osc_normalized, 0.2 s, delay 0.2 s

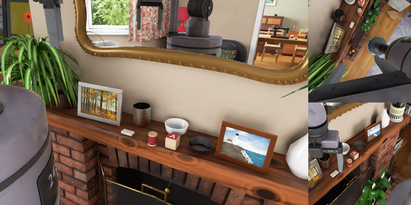R 180 353 351, 1 0 -100, -7 -100 0, 97. Camera 227 -386 455, 30 87 -39, 95 -32 4

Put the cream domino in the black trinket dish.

[0.169, 0.019, -0.237, -0.001, -0.041, -0.156, -0.47]
